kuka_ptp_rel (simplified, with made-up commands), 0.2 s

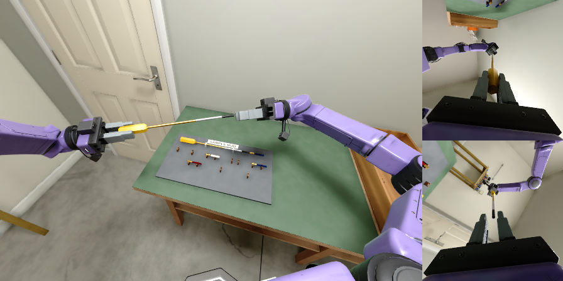R joints 82 68 93 89 156 81 104, 529 -200 295, 0 100 0, -74 0 67, 24. L joints 136 7 -10 93 126 -124 -104, 531 142 297, 0 -100 0, 99 0 16, 22. Torso joints 774. Base. Head -12 47. Camera 128 -17 639, 67 -14 -73, -21 -98 0

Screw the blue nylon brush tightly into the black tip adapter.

R: PTP_REL {A1 -2.98, A2 1.86, A3 2.04, A4 -0.92, A5 -3.58, A6 2.30, A7 -24.87}
L: PTP_REL {A1 0.72, A2 2.10, A3 1.78, A4 0.17, A5 -4.06, A6 3.30, A7 24.65}
L: GRIP(0.4)
